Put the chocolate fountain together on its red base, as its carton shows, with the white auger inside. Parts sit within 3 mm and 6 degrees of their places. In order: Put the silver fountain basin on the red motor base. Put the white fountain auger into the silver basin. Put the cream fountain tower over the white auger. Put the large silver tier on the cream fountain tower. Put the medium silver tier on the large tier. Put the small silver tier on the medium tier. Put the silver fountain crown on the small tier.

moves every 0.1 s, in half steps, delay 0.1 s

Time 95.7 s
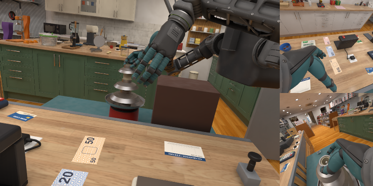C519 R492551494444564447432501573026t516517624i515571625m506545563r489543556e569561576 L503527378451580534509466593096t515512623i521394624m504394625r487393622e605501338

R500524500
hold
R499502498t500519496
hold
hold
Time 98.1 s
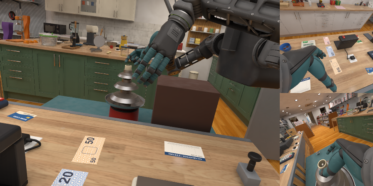C519 R495542500443563448433500574040t515509624i515584625m506544574r490540566e568557579 L503527378451580534509466593096t515512623i521394624m504394625r487393622e605501338

R440486559498510501500
R419514562498512504500
R413530556498512504500
R418538546497510503500
R428538538497510503500e501500502
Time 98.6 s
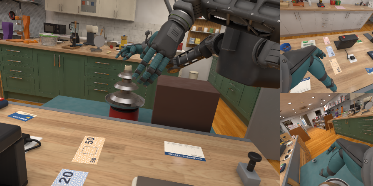C519 R476545515437561453441501580040t515509624i515584625m506544574r490540566e569555583 L503527378451580534509466593096t515512623i521394624m504394625r487393622e605500338

R450530527500508503500
R469520516
R485510507
hold
hold
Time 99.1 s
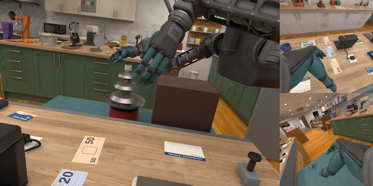C519 R468549519434560455443500582040t515509624i515584625m506544574r490540566e569555583 L503527378451580534509466593096t515512623i521394624m504394625r487393622e605500338

R500500500500502500500
hold
hold
B501500500
B507499503
B517496507
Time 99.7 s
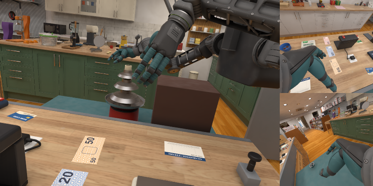C519 R467549519434560455444500583040t515509624i515584625m506544574r490540566e568555582 L503527378451580534509466593096t515512623i521394624m504394625r487393622e604500338

B530493512
B541490516
B551487521
B558485524
B562483525
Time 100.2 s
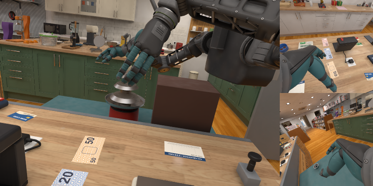C519 R445549512437560452440500580040t515509624i515584625m506544574r490540566e538555581 L489527373449580532504465594096t515512623i521394624m504394625r487393622e590500339

B562481526
B561480526
B558481525
B552482522
B543483519
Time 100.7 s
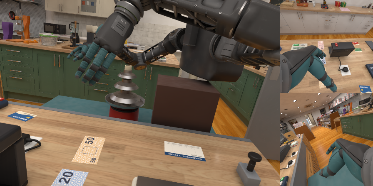C519 R409549500441560446432500574040t515509624i515584625m506544574r490540566e497555578 L465527366446580527495465594096t515512623i521394624m504394625r487393622e571500342

B533486515
B523491510
B511495505
hold
hold
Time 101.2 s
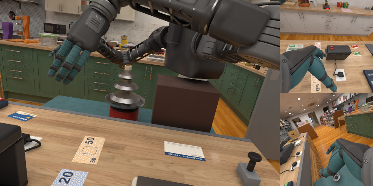C519 R394549495444560443429500571040t515509624i515584625m506544574r490540566e482555577 L456527363445580524491466594096t515512623i521394624m504394625r487393622e564500344

hold
hold
hold
hold
hold
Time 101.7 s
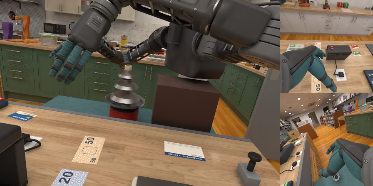C519 R395549495444560444429500571040t515509624i515584625m506544574r490540566e483555577 L457527364445580524491466593096t515512623i521394624m504394625r487393622e564500344

hold
hold
hold
R497512503t500497500i500503500
R491530505
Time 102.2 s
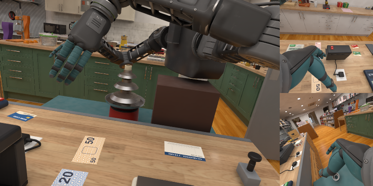C519 R395550495444560444429500571040t515509624i515584625m506544574r490540566e483556577 L457527364445580524491466593096t515512623i521394624m504394625r487393622e564500344

R485558510498500501500i500503500
R480580514
R480600517498502501500e527520513
R479608515e526520509
R479612515498500501500e527522503
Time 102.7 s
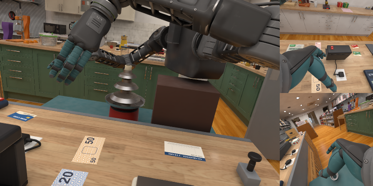C519 R390572499443559443430500571044t515507624i515587625m506544574r490540566e489560579 L457527364445580524491466593096t515512623i521394624m504394625r487393622e564500344

R479612515497500503500e526526496
R480612514e522526492
R480614514500500503500e517526483
R479612513e516526476
R478610511498500501500e512526468
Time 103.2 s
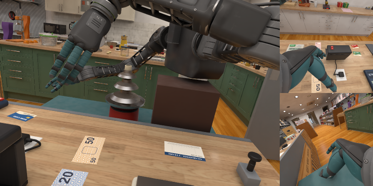C519 R384601503442557442430500571044t515507624i515587625m506544574r490540566e494567576 L457527364445580524491466593096t515512623i521394624m504394625r487393622e564500344

R478604505e506524461
R480594501498500501500e502522456
R483566496
R489540496
R493516498500500500500
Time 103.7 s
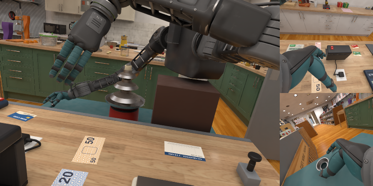C519 R380622503442556441429500571044t515507624i515587625m506544574r490540566e494572566 L457527364445580524491466594096t515512623i521394624m504394625r487393622e564500344

R497506500
hold
hold
hold
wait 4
R497510500
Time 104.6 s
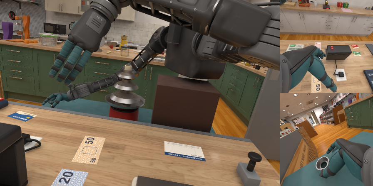C519 R379623503442556441429500571044t515507624i515587625m506544574r490540566e494572565 L457527364445580524491466593096t515512623i521394624m504394625r487393622e564500344

R492522497
R487532490
R482536489
R485532489
R491524489
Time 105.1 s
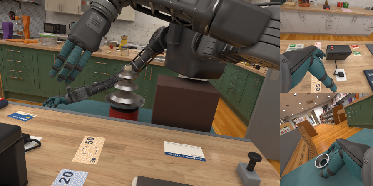C519 R376630501442556441429500571044t515507624i515587625m506544574r490540566e493573557 L457527364445580524491466593096t515512623i521394624m504394625r487393622e564500344

R495514494
hold
Rr500500501
hold
Rt500505500i500495500
hold
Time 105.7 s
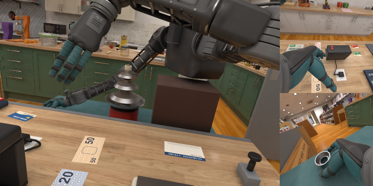C519 R375632500442557442429500571043t515507624i515586625m506544574r490540566e492573555 L457527364445580524491466593096t515512623i521394624m504394625r487393622e564500344

Ri500495500
Rt500504500i500495500
Rt500503500i500495500
Rt500503500i500495500
Rt500504500i500495500
Rt500504500i500495500
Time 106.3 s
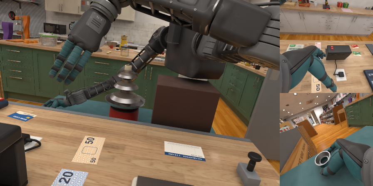C519 R375632500442557442429500571032t515514624i515577625m506544574r490540566e492573555 L457527364445580524491466593096t515512623i521394624m504394625r487393622e564501344

Rt500504500i500495500
Rt500504500i500495500
Rt500501500i500499500
Rt501505499i501495499m500500499r500500499
Rt501510498i501491498m500500497r500500497
Rt501511498i501489498
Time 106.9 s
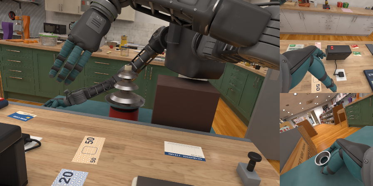C519 R375632500442557442429500571027t515517624i515573625m506544573r490540565e492573555 L457527364445580524491466593096t515512623i521394624m504394625r487393622e564501344

R503500500t501512499i501488498m500500497r500500497
R503488500m500500497r500500497
R503472500m500500497
R510442499t501510498i501491498m500500497r500500497e503490540
R521418497t500506499i500494499m500500497r500501497e504488557
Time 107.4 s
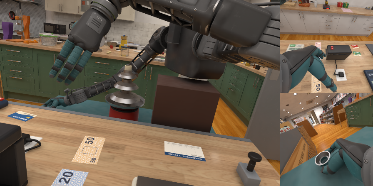C519 R376628500442556442429500571025t515518625i515572625m506544568r490540561e492573559 L457527364445580524491466593096t515512623i521394624m504394625r487393622e564500344

R532404494t500505499i500495499m500500497e508486562
R538398492t500506499i501493499m500501498e508486556
R539392490t500508499i501492499m500501498r500501499e506482550
R540392492t501509499i502491499r500501499e504480544
R543394492t501511499i501490498m500500498r500501498e501480538
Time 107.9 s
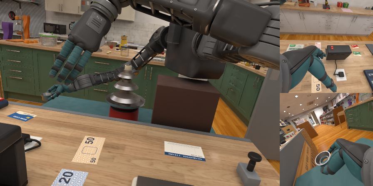C519 R385602498442556442429500571026t514518624i515573625m506545565r490542558e494568573 L457527364445580524492465593096t515512623i521394624m504394625r487393622e564500344

R542394490t501512499i501489498r500501498e496480532
R542394490e494482526
R542392490e491482521
R543394492t501511498e488480513
R542392490e484480509
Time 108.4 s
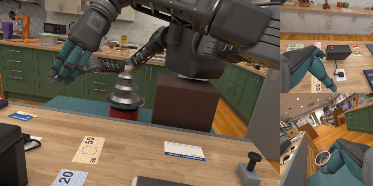C519 R397574496442557442429500571026t514518625i515573625m506545563r490543556e492563580 L457527364445580524491465593096t515512623i521394624m504394625r487393622e564500344

R542392490e480482501
R542394490e476482497
R540400492e474482491
R536412493e475484487
R526436493e481488487
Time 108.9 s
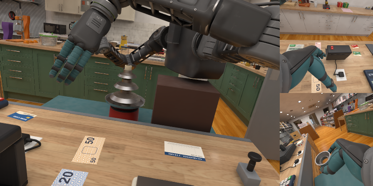C519 R408547493442556442429500571026t515518624i515573625m506545563r490543556e486559578 L457527364445580524491466593096t515512623i521394624m504394625r487393622e564500344

R515458495t501509498i501490498e487492490
R506480498t501506499i501494499
Rt501505499i501495499m500500501r500500501
Rt501505500m500500502r500499502
R500500500m500500503r500499503
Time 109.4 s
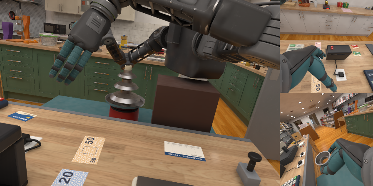C519 R411540493442557442429500571026t515517624i515573625m506545564r490543557e484558577 L457527364445580524491466593096t515512623i521394624m504394625r487393622e564500344

Rt501507499i501493499 B499501500
Rt501509499i501492499m500500501r500501500 B495503499
Rt501510499i501491499m500500498r500501498 B486506498
Rt501510498i501490498 B474511496
Rt501509499i501491498 B463516494
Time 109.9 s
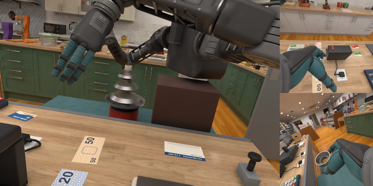C519 R416539493441556442430500571026t515518624i515573626m506545564r490543557e491558576 L461527364445580525492465594096t515512623i521394624m504394625r487393622e569500343

Rt500505499i500494499 B455520493
Ri500495499m500500501r500500501 B448523492
Rm500500502r500499502 B442524491
Rt501507499i501493499 B439525491
Rt501508499i501492499m499500500r500499500 B437526491
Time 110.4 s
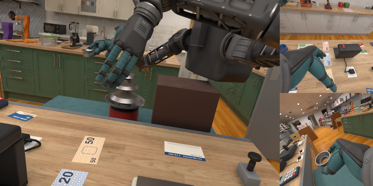C519 R447540494440557444432500573026t515517624i515573625m506545565r490542558e524558575 L488527363446580526495465594096t515512623i521394624m504394625r487393622e595500339

Rt501509499i501491498m500500498r500501499 B438525491
Rt501511499i501490498r500501498 B440523491
Rt501512499i501489498 B445521491
B452518492
Rt501510499i501491499m500501499 B460515494
